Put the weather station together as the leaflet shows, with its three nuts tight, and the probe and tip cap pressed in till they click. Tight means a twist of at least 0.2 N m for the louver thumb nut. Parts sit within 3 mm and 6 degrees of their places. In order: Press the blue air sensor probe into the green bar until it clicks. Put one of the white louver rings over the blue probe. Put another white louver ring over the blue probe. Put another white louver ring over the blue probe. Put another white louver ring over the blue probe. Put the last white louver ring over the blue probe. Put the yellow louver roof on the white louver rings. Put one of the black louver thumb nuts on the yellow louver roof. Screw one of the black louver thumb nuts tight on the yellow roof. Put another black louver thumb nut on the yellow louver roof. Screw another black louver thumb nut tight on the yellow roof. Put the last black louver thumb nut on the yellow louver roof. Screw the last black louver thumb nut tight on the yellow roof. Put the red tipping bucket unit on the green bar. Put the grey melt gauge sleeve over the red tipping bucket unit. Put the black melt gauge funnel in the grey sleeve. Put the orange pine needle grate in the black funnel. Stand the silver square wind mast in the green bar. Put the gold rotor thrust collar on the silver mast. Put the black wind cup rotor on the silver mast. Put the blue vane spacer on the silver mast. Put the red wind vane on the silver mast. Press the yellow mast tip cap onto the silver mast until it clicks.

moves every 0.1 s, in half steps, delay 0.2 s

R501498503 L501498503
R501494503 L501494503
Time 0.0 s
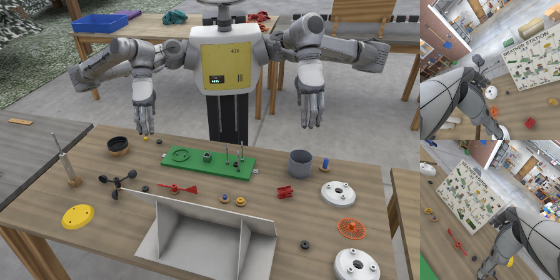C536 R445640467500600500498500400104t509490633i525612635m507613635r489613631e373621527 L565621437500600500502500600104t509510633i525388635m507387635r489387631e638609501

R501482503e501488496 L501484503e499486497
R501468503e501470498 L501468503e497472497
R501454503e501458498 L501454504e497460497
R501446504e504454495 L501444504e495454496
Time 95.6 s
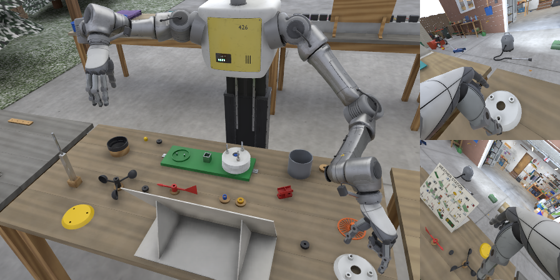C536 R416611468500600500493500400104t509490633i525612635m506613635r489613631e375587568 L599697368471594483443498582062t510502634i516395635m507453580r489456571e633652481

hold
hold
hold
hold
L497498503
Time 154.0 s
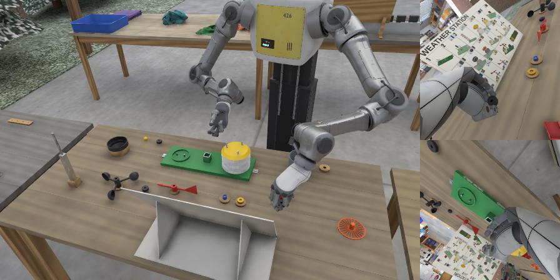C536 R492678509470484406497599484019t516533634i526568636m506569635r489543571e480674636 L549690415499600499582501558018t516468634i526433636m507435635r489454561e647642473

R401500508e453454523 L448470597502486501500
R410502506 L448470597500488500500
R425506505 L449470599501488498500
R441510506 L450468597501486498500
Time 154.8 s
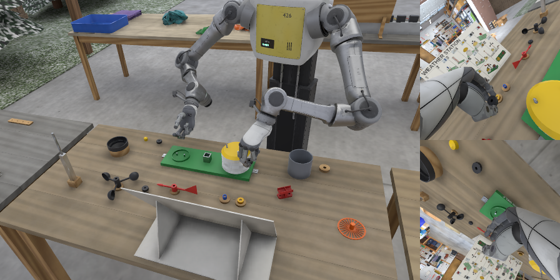C536 R457680510470484406497599484019t516533634i526568636m506569635r489543571e464658645 L527677455499600498569502573018t516468634i526433636m507435635r489454561e630654479

L451480593500488500500
L454488590500488500500e419512528
L463504574501490498500
L473518552501492498500
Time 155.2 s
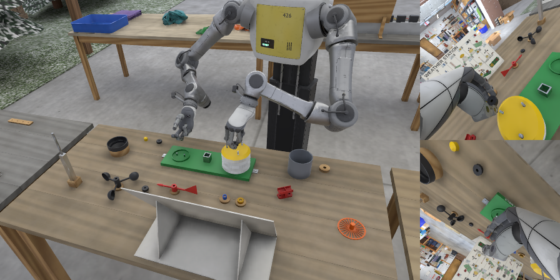C536 R456682511470484406497599484019t516533634i526568636m506569635r489543571e464659645 L516672475498600498561502579018t516468634i526433636m507435635r489454561e613658485

L487524527
L499522510
L504514501
hold
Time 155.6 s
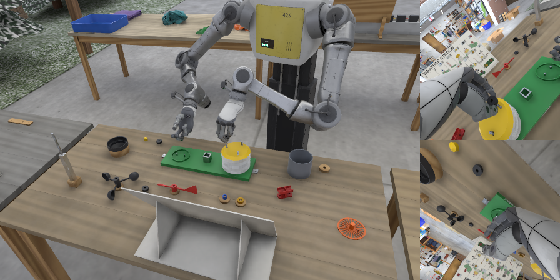C536 R456682511470484406497599484019t516533634i526568636m506569635r489543571e464659645 L509675486499600498556502583018t516468634i526433636m507435635r489454561e603661490

hold
R502498501
hold
hold
R504498499 L504498499
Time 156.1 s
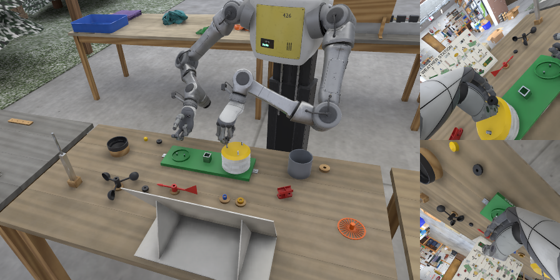C536 R456682511470484406497599484019t516533634i526568636m506569635r489543571e464659645 L509677487499600499557501582018t516468634i526433636m507435635r489454561e604662491

R507498498 L505498497
L505498497
R504496499
R503496499
hold
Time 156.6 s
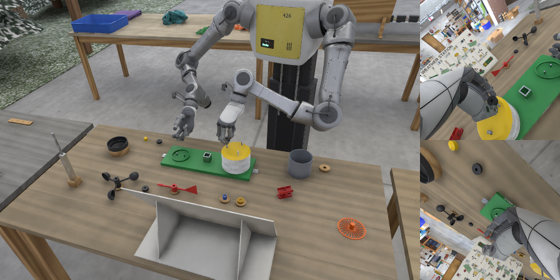C536 R457682510470484406497599484019t516533634i526568636m506569635r489543571e464659645 L510677486499600499557501582018t516468634i526433636m507435635r489454561e605661491

L504500501499500502500
L504504499501500504500
L505510497500500506500
L503512497500500506500
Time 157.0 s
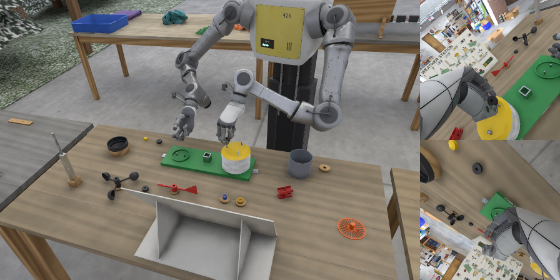C536 R457682510470484406497599484019t516533634i526568636m506569635r489543571e464659645 L510677486499600499557502582018t516468634i526433636m507435635r489454561e605662491

L503512499
L502512501499500502500
L502510501
L502510501
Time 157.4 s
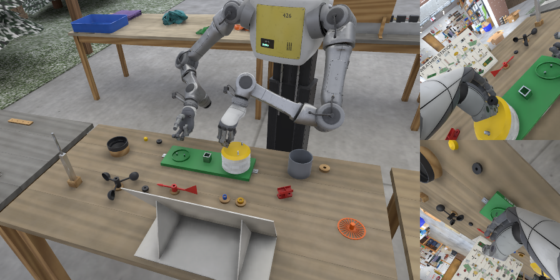C536 R457682510470484406497599484019t516533634i526568636m506569635r489543571e464659645 L510680486496600499557504582018t516468634i526433636m507435635r489454561e608663492

L504512499
L504512501
L504508501
L502504501
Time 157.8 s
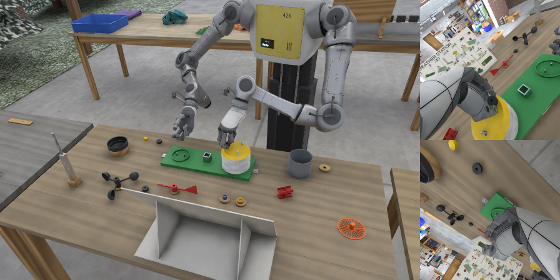C536 R457682510470484406497599484019t516533634i526568636m506569635r489543571e464659645 L510683486495600498557504582018t516468634i526433636m507435635r489454561e609664492

hold
hold
L501500503502498494500t501491498i499507498
L499498504503506490500t501490497i499508497m500502499
L499498502502546492500t501490497m500503499e523470461
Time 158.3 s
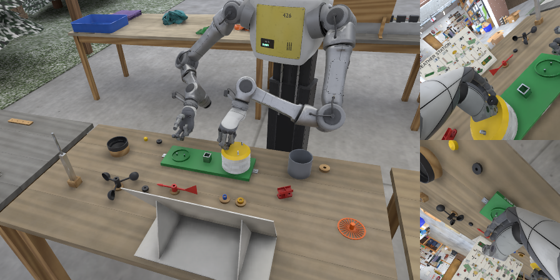C536 R457682510470484406497599484019t516533634i526568636m506569635r489543571e464659645 L510683486495600498557504582018t516468634i526434636m507435635r489454561e609665493

L501498503501588498500t501490498
L503498503502608501500t501487497i498508498m500503499
R504498501 L503496503502612501500t501486496i498509497m500504498
L503496503502614501500t501487496
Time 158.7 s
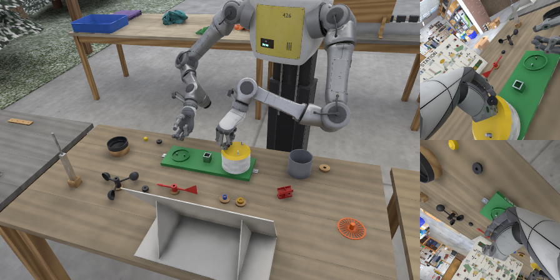C536 R457682510470484406497599484019t516533634i526568636m506569635r489543571e464659645 L510683486500600499579500561017t516468634i526434635m507435635r489454561e613659486

L503498503504614501500t501488497m500504499
L503498503504614501500t501489497
L506496502504612501500t501489497
L506496502504612501500t501489497m500503499e431438480
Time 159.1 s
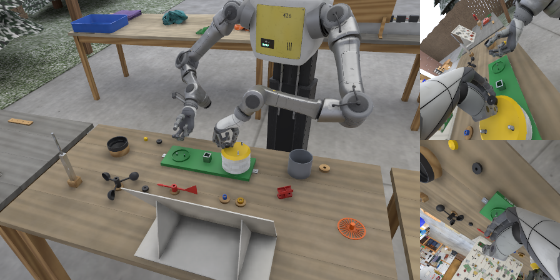C536 R457682510470484406497599484019t516533634i526568636m506569635r489543571e464659645 L509683486501600499599499484017t516467634i526433635m507435635r489454561e620641471

L504496501504612499500t501489497
L503496503503614499500t500490497
L505496504501614498500t500493498i499507498m500503499
L506496502501614498500t500497500i500502500m500501500
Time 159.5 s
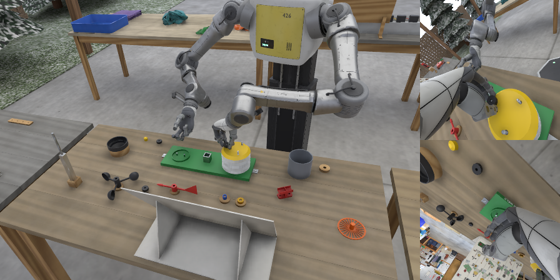C536 R457682510470484406497599484019t516533634i526568636m506569635r489543571e464659645 L509683486500600499556500417017t516467634i526433635m507434635r489454561e608627466

L504496501501598498500t500499500i500499500m500499500
L504496501501522498500t500500499i500499500
L504498499499438497500i500499500m500499500
L507498498498394499500t500500499i500498500m500498500e598520469
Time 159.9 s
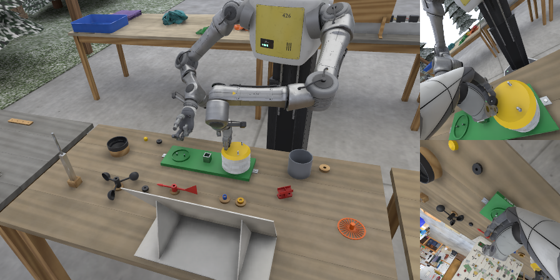C536 R457682510470484406497599484019t516533634i526568636m506569635r489543571e464659645 L509683486500600501481501402019t515469634i526432636m507434635r489454561e586622471

L506498500499386502500t500502500i500496500m500496500
L502498501499386502500m500497500
L500500500499384502500m500499499
L502498501499384504500
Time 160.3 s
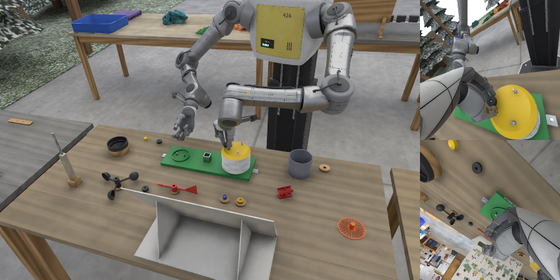C536 R457681510470484406497599484019t516533634i526568636m506569635r489543571e464659645 L510683486501600500538499408024t515470633i526430635m507430636r489454561e602625466

L503496505500386506500i500499500m500498500r500502505e569564520
L502496507500388506500
L500496506501386504500t500499501i500502500m500501501r500502509
L499494504499386504500t501496501i500505500m500505500
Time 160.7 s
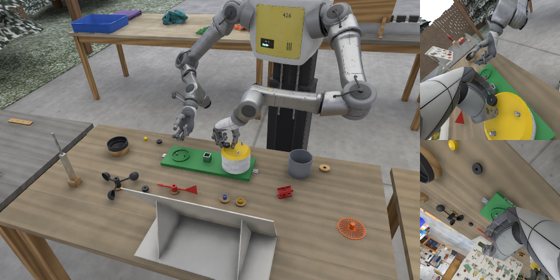C536 R457682510470484406497599484019t516533634i526568636m506569635r489543571e464659645 L510683485502600500594498465027t515471634i526428635m507428635r489454562e619633467

L499496504497386503500i500505500
L499496504495386503500t501495500i500502500m500504500
L501496504495400503500t500496499i499502499m500501499
L501496504497476501500t501491497i499504498m500503498r500500498
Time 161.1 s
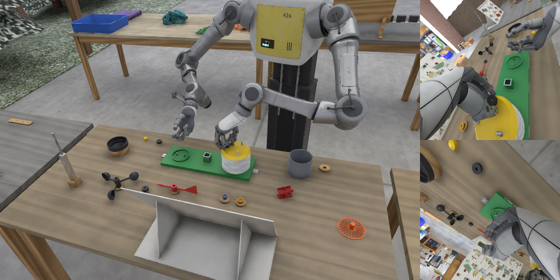C536 R457682510470484406497599484019t516533634i526568636m506569635r489543571e464659645 L510683486501600502590498544022t515469635i526431636m507431635r489456571e617652478

L499496502497560501500t501487496i499506498m499506497r500500497
L503496499499602502500t501487496r500500497
L504494499501612503500t501486496i499506499r500500497
L502494501503614503500t501486496i499508498m500506498r500500497
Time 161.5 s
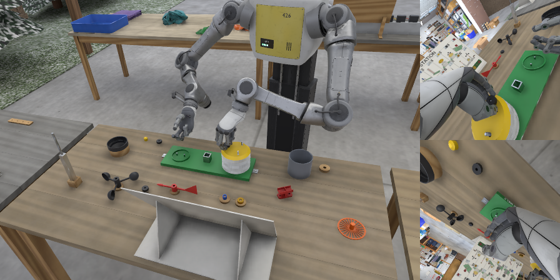C536 R457682510470484406497599484019t516533634i526568636m506569635r489543571e464659645 L510684486501600500579499561018t516467634i526432635m507433634r489456569e614656483

L502496501503614503500t500487496r500500497
L502496501503612503500t500487496r500499497
L502496501504612501500t500487496r500499497
L502494501504612501500t500487496r500499497
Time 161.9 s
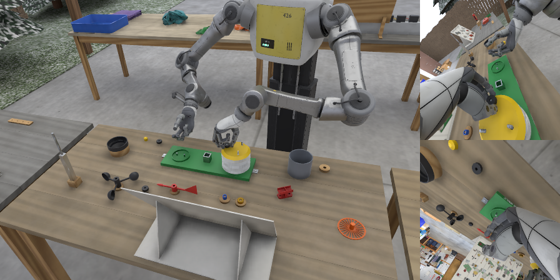C536 R457682510470484406497599484019t516533634i526568636m506569635r489543571e464659645 L510684486502600499599498483017t516466634i526432635m506433634r489456565e621638469

L501494503504612501500t500487496
L501494503504612501500t500487496r500499498
L501494503503614499500t500490497i499506498m500505498
L503494505501614498500t500496499i500502499m500502499r500500501
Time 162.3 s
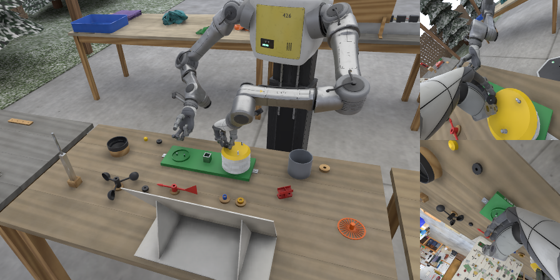C536 R457682510470484406497599484019t516533634i526568636m506569635r489543571e464659645 L510684486500600499556499417017t516466634i526432635m506433635r489455562e608623464

L503494505501598498500t500500499i500499500m500499500
L503494503501520498500t500500499
L503496503499438497500t500499500i500498500m500498500
L507498498498396499500t500499500i500498500m500498500e597516468
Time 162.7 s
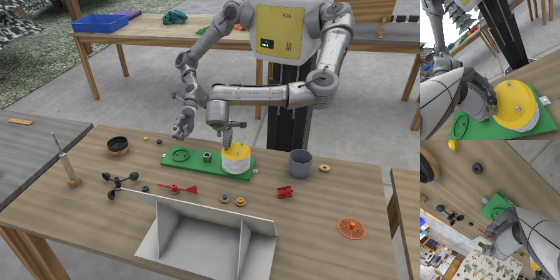C536 R457682510470484406497599484019t516533634i526568636m506569635r489543571e464659645 L510684486500600501481501402019t516468634i526432635m506433635r489455562e586620470

L506498500500386500500t500501500i500496500m500497500
L504500501499386502500i500497500
L502500501499386502500t500501500m500499500
L501498503499386504500
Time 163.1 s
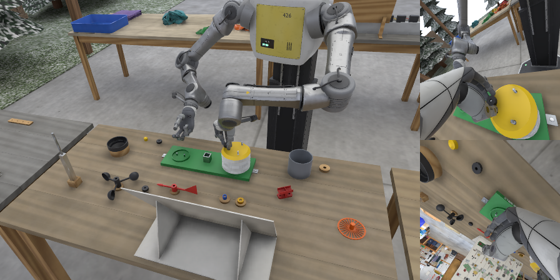C536 R457681510470484406497599484019t516533634i526568636m506569635r489543571e464659645 L510683486502600500538499408023t515469634i526429635m506429635r489455562e602622465

L501496504501386504500t500501500m500499500r500501504
L500496506500386506500r500502505e545588536
L500496506498386506500t500499500i499501500m500501500r500502508
L500496506498386506500t501497500i499504500m500504500
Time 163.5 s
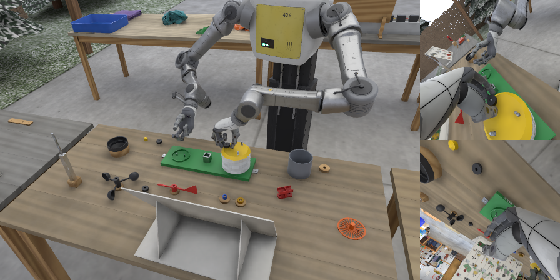C536 R457682510470484406497599484019t516533634i526568636m506569635r489543571e464659645 L510683485503600500594497465026t515470634i526427635m506428635r489455563e619628465

L499496504497386503500r500500504
L499498504497386501500t500497500i500504500m500504500
L499496504497392501500i500499500
L501496504497430503500t500499500i500501500m501500500
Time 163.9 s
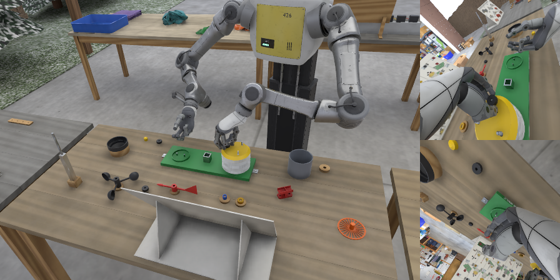C536 R457682510470484406497599484019t516533634i526568636m506569635r489543571e464659645 L510683486501600501590499544022t516468634i526429635m506431635r489457571e618649476

L501496504496472501500t500493498i499503499m500502499r500500498
Lt501487496i499507498m500506497r500500497
Lt501488497i499505499r500500497
Lt501491498i500504499m500505498r500500497
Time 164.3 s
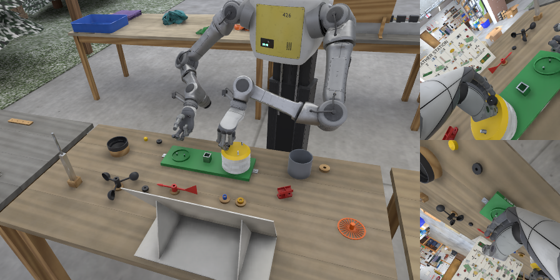C536 R457682510470484406497599484019t516533634i526568636m506569635r489543571e464659645 L510683486500600501556500583021t516468634i525431635m507431635r489457571e608658486

Lt500491498r500500497
Lt500491498r500500497
L499496502t501491497r500500497
Lt501489497i499504499m499506498r500499497
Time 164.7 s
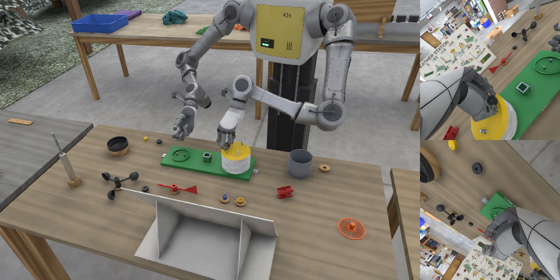C536 R457682510470484406497599484019t516533634i526568636m506569635r489543571e464659645 L510683486500600500556500583019t516467634i526432635m507432635r490457567e607658486

Lt501487497i499505499r500499497
Lt501486496m500507498r500499497
Lt501486496r500499498
L500496500500524500500t501485495i499506498m500508497e520484477
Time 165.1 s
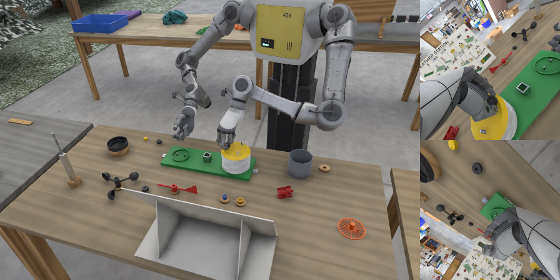C536 R457682510470484406497599484019t516533634i526568636m506569635r489543571e464659645 L510683486500600500556500583018t516467634i525432635m506432635r489456563e607658486

L500496500502568501500t501485495r499498499
L502496501502600501500t501484496
L502496501501612503500t501484496e566424431
L501496503503614503500t501484495
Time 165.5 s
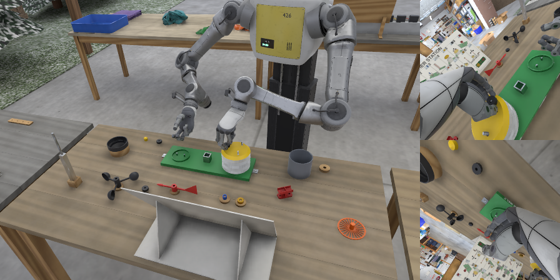C536 R457682510470484406497599484019t516533634i526568636m506569635r489543571e464659645 L510683486501600500572500569018t516467634i525433635m506433635r489454561e611654482

L501496503504614501500t501484495
L501496503504614501500t501484495
L502496501504610501500t501484495
L502496501504608501500t501484495e441432481
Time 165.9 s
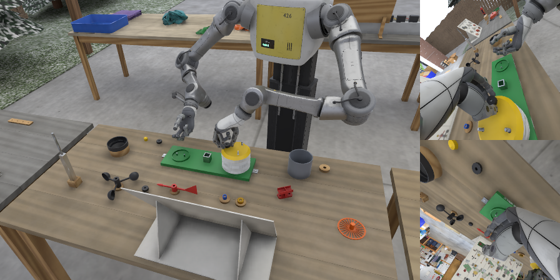C536 R457682510470484406497599484019t516533634i526568636m506569635r489543571e464659645 L510683486502600499600498494018t516467634i525433635m506433635r488453560e620636468

L499496502504610501500t501484495
L501496503504612501500t501485495
L501496504504614499500t501485496
L501496504503614499500t500492498i500504499m500504498
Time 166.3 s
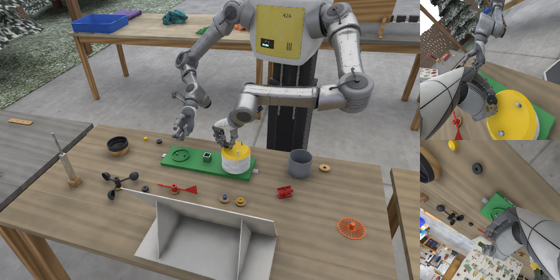C536 R457682510470484406497599484019t516533634i526568636m506569635r489543571e464659645 L510683486501600499566499425018t516467634i525432635m506433635r488453560e610621463

L501494504501614498500t500499500i500501500m500501500
L503494505501572498500t500501500i500499500m500499500
L503496505501488498500e501496498
L504498501499418497500t500500499i500499500m500499500
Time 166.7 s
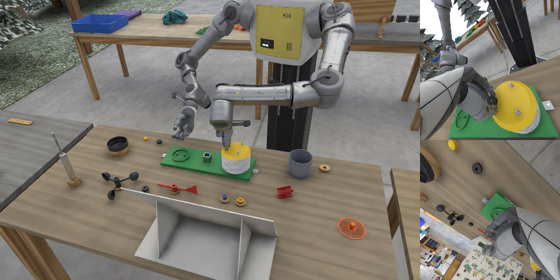C536 R457682510470484406497599484019t516533634i526568636m506569635r489543571e464659645 L509683486499600500490500401019t516467634i526432635m506433635r488453560e588618469

L507498498500392500500t500500499i500498500m500498500
L506498500499386502500t500501500i500497500m500497500
L504498501499386502500e604508477
L503500503501388503500m500497500r500501503e594518488
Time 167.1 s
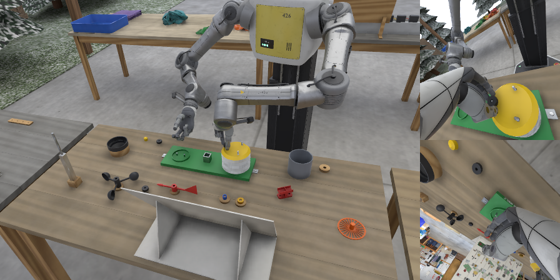C536 R457682510470484406497599484019t516533634i526568636m506569635r489543571e464659645 L509683486501600500527499404022t515469634i526430635m506432635r488453560e598619466

L503500503501390504500t500501500r501502506e579560511
L503498505501390504500i500499500r501503507
L503496505499388504500r500502507e534604545
L501498504499388504500t500497500i500502500m500502500r500501505
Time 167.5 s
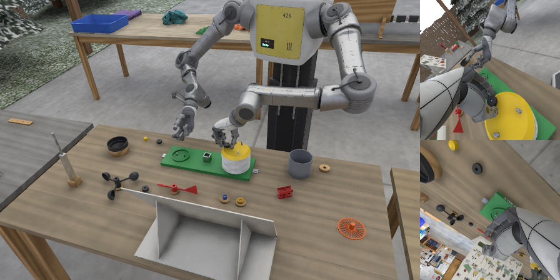C536 R457682510470484406497599484019t516533634i526568636m506569635r489543571e464659645 L510683486502600500588498453027t515471634i525428635m506428635r489455563e617625463

L499500502497386503500t501496500i500503500m500504500
L499498502497386501500t501496500i500504500m500504500
L499498502497386501500t501496500i500504500m500504500r500500501
L501498503496420501500t500499500i500499500m501500500
